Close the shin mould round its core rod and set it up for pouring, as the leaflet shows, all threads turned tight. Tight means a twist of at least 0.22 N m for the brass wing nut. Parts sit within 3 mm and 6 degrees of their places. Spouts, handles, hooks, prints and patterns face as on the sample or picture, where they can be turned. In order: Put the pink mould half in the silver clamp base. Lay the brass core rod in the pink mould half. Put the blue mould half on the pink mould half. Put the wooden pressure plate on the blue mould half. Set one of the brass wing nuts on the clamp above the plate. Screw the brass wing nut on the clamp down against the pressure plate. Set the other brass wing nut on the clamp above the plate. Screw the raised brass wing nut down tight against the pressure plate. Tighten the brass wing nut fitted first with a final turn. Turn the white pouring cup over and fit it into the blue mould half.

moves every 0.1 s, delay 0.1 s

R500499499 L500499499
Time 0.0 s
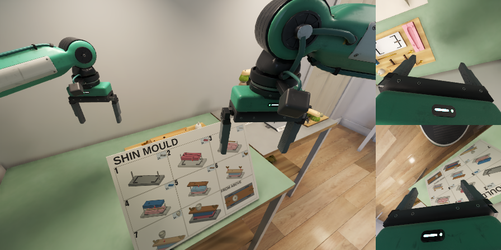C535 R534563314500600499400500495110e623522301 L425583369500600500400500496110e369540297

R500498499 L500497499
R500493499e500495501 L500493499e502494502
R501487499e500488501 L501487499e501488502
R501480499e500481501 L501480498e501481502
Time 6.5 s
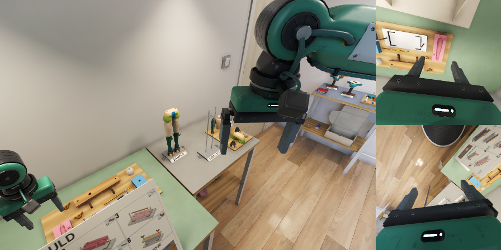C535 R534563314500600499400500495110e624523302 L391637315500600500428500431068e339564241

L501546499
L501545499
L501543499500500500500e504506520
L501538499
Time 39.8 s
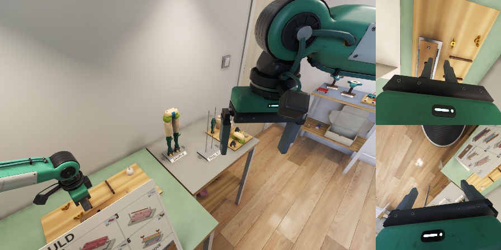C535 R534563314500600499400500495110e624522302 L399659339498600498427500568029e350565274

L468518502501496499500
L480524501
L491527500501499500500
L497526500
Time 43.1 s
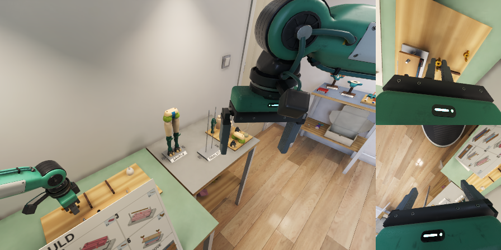C535 R534563314500600499400500495110e624522301 L390664338500600500416500554015e347566268

L528483480500469500500
L528492480500469500500
L524498483500473500500
L516503488500482500500
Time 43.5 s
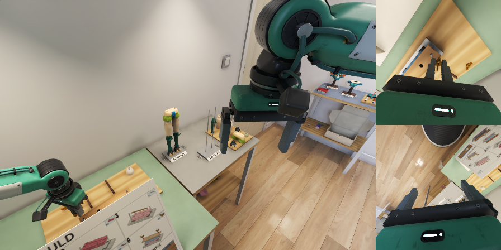C535 R534563314500600499400500495110e624522301 L399659331499600500402500519015e346565266

L509505493500490500500
L504503497500495500500
hold
hold
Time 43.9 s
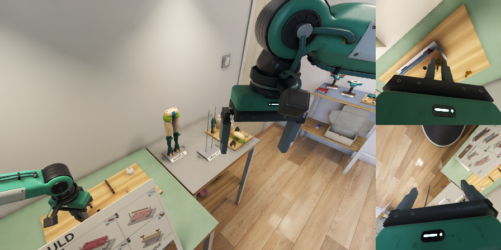C535 R534563314500600499400500495110e624522301 L403661329499600500400499505015e347566267

hold
L500501499
L500503499500501499500
L501503499
L501503499500500500500
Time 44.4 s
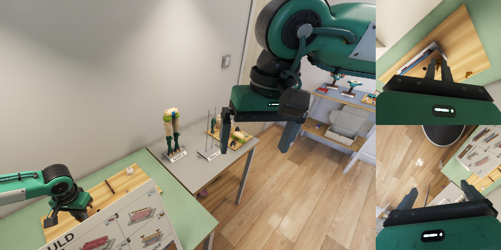C535 R534563314500600499400500495110e624522301 L403662329500600500400500506015e347567267

L501502499
L500502499
L501501499
hold
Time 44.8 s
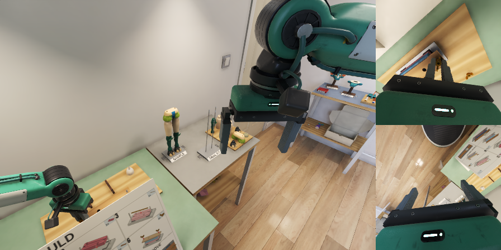C535 R534563314500600499400500495110e624522301 L403664329500600500400500505015e347567268

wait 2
L500500499
L500501499
L501501499
L501501499500504500500
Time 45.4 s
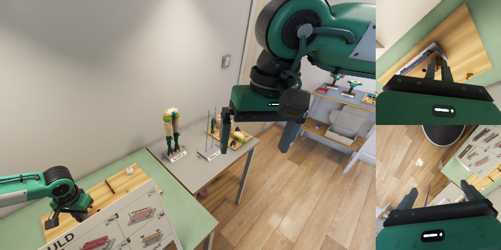C535 R534563314500600499400500495110e624522301 L403664329500600500400500505015e347567268

L501500499500525500500e502495505
L501500499500548500500
L501500500500560500500
L501500499501562499500
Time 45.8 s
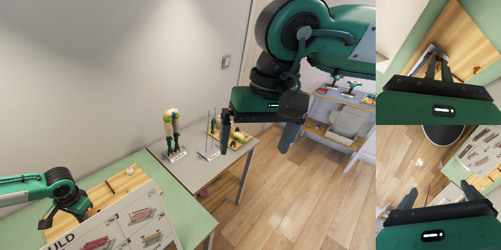C535 R534564314500600499400500495110e624523302 L403665329500600500408500538015e347567269

L501500499501563499500e502497504
L501500499500563500500
L501500499500563500500
L501500499500563500500e502497505
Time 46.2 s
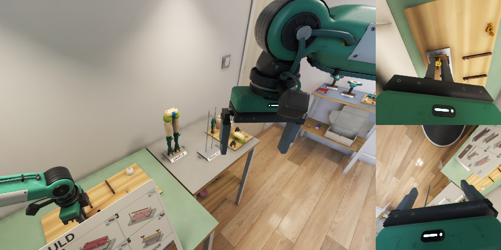C535 R534563314500600499400500495110e624522302 L403665329500600499472501596015e347565269

L501500499501563500500
L501500499501562500500e502496505
L501500498500562500500
L501500498500563500500
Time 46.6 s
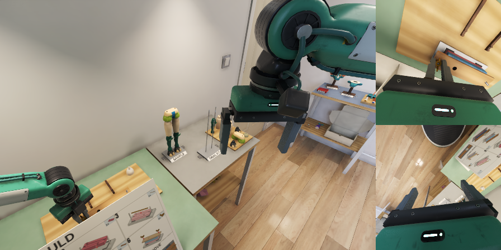C535 R534563314500600499400500495110e624522301 L403665329500600500566500575015e348564270

L501500498500563500500e500504499
L501500498500555500531
L501499498500514500500
L501498499500468500500
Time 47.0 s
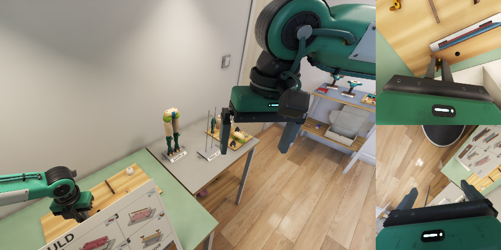C535 R534563314500600499400500495110e624522301 L403665329500600499599501510025e348565270

L501498499500443500500
L500499499500438500500e501503501
L500499499500438500500
L501499500500437500500
